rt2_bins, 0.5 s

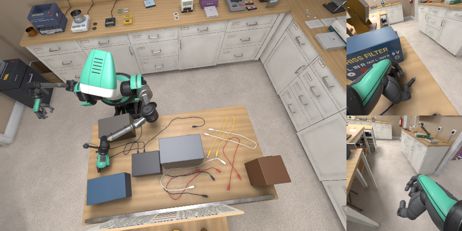R 252 -455 132, 30 39 -87, 82 -58 2, 17, tips 17 24 106, 17 69 108, 6 44 75, -10 40 66, -22 39 60. L 628 -101 29, -1 -46 -89, -100 -2 2, 14, tips 17 -26 106, 17 -68 108, 7 -43 74, -9 -40 66, -22 -39 60. Base. Camera 835 443 1110, -43 0 -90, 11 99 -5

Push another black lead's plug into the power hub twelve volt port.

0 128 128 128 128 128 128 209 128 128 128 128 128 128 128 128 128 128 128 128 128 128 128 127 124 122 128 128 128 218 128 128 128 128 128 128 128 128 128 128 128 128 128 128 128 128 128 128
